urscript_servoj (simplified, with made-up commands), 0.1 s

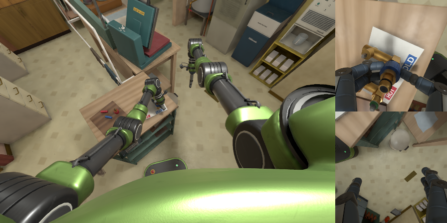R joints 10 57 22 1 -113 2, 690 -328 166, 10 -2 -100, 97 -21 10, 126, tips 0 -75 146, 12 74 147, -12 74 147. L joints -27 35 44 23 -94 57, 578 -54 55, 19 11 -98, -84 -50 -22, 26, tips 0 23 128, 12 -20 130, -12 -21 130. Torso joints 795. Base. Camera 97 -18 919, 42 -10 -90, -23 -97 0
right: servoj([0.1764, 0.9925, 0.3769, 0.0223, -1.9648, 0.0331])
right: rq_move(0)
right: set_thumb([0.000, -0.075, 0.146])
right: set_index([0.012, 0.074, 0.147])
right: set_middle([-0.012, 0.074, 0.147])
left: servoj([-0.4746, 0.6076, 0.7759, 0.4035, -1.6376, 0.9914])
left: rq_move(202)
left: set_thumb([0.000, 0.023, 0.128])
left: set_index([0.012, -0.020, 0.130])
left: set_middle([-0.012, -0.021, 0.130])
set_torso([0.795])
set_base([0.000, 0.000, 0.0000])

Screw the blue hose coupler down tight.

right: servoj([0.1760, 0.9934, 0.3751, 0.0223, -1.9639, 0.0334])
left: servoj([-0.4912, 0.6641, 0.6769, 0.1872, -1.7866, 0.4049])
left: rq_move(232)
left: set_thumb([0.000, 0.002, 0.115])
left: set_index([0.012, -0.006, 0.123])
left: set_middle([-0.012, -0.005, 0.122])
set_base([0.000, 0.000, -0.0001])
